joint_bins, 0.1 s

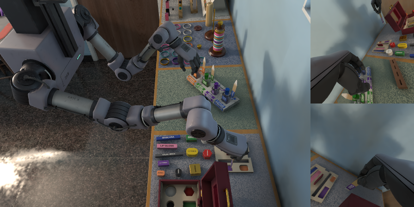R joints 64 -1 50 2 -71 -3, 783 -255 277, 11 0 -99, 99 7 11, 0, tips 15 42 124, 21 53 125, 5 53 125, -12 43 56, -28 41 51. L joints 27 -4 115 14 -100 -17, 561 200 223, 13 -6 -99, -90 42 -14, 38, tips 15 -20 125, 23 -73 125, 5 -73 125, -13 -73 122, -34 -74 110. Torso joints 461. Base. Camera 690 -709 1083, -22 60 -77, 97 22 -11

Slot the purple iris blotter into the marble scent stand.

128 128 128 128 128 128 0 128 128 128 128 128 128 128 128 128 128 128 128 128 128 128 128 129 128 129 128 128 102 128 128 128 128 128 128 128 128 128 128 128 128 128 128 128 128 128 128 130
